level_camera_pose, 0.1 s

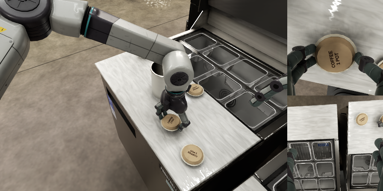R 219 234 143, 0 100 0, -51 0 86, 126, tips 0 -75 146, 12 74 147, -12 74 147. L 71 554 385, -1 100 1, 69 1 -72, 61, tips 0 40 145, 12 -38 146, -12 -38 146. Camera 599, -4 73 68, 100 5 0
R555559286500600500449500586126t500500500i500500500m500500500 L518638346499600501569501428061t500500500i500500500m500500500

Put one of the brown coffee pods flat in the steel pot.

R555558285500600500449500586126 L518627348499600501569501428046t500488498i500509499m500509499
